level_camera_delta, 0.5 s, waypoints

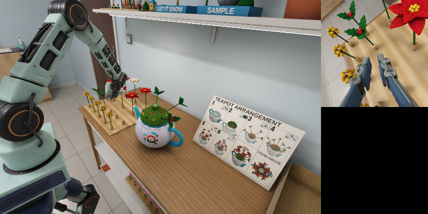R -333 515 914, -45 71 54, 87 23 43, 17. Base. Camera 666, 2 53 84, 100 -4 0

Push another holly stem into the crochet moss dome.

R445544565527469486500 B500500500
